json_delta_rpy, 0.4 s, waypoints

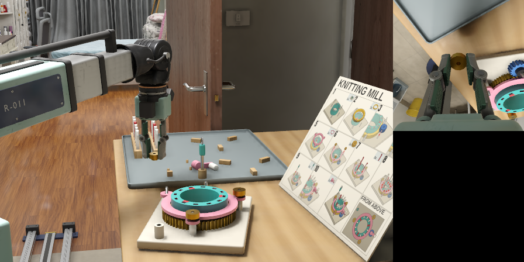R 650 81 102, 0 1 -100, 41 -91 0, 24. Base. Camera -260 -863 479, 72 64 -24, 66 -75 -1

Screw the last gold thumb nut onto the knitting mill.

{"arm": {"position": {"x": -58.7, "y": -85.8, "z": 13.5}, "rotation": {"roll": -0.6, "pitch": -0.1, "yaw": 19.8}, "grip": 0.00}, "base": {"forward": 0.0, "left": 0.1, "turn_left": 0.0}}
